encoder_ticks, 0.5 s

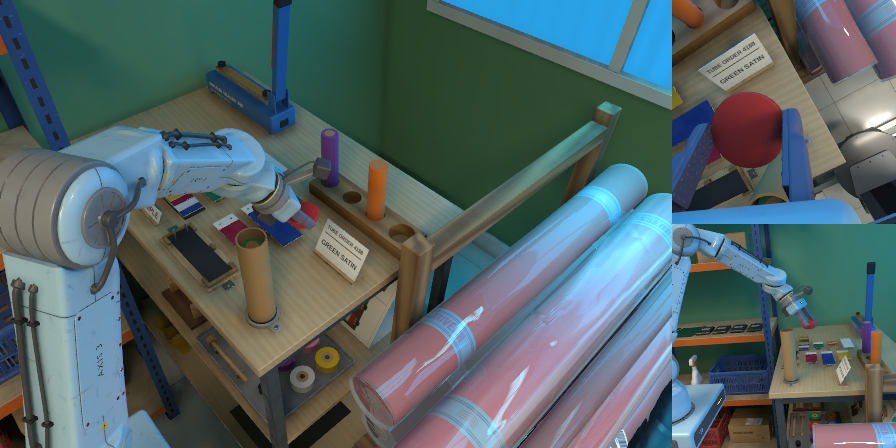R joints -38 16 -8 109 -53 44 -113, 541 187 261, 55 -19 -81, -32 -95 1, 56. Torso joints 542. Base. Camera 125 -365 917, 47 54 -69, 75 -66 0
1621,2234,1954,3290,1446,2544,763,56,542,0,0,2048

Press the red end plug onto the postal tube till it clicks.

1551,2144,1999,3399,1404,2550,808,46,542,0,0,2048
